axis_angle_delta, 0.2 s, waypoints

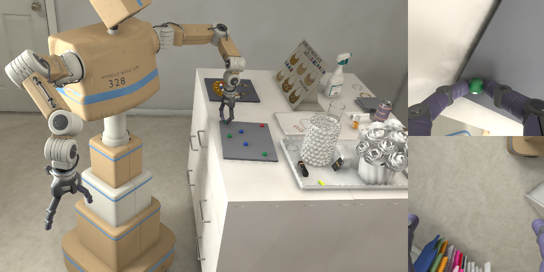R 405 -525 176, 0 0 -100, 0 100 0, 126, tips 0 -74 146, 0 74 147. L 303 457 28, -1 0 -100, 95 -32 0, 15, tips 0 16 146, 0 -16 146. Base. Camera 1188 -994 1071, -47 68 -56, 78 62 9

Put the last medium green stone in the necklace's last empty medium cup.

right position: 0.0 0.0 0.0
left position: -0.2 0.3 1.6; gripper: 0.0; thumb: 0.0 -0.3 0.0; index: 0.0 0.3 0.0
base: 0.0 0.0 0.0
